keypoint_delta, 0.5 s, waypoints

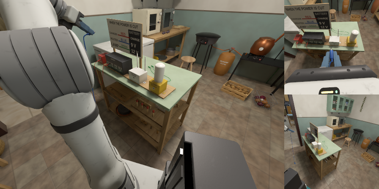R -242 107 579, 40 66 63, 83 2 -56, 12. Base. Head -75 40. Camera 1369, 0 64 77, 100 0 0

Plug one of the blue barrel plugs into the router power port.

R500500500510500494490500507 B604495430 E501500
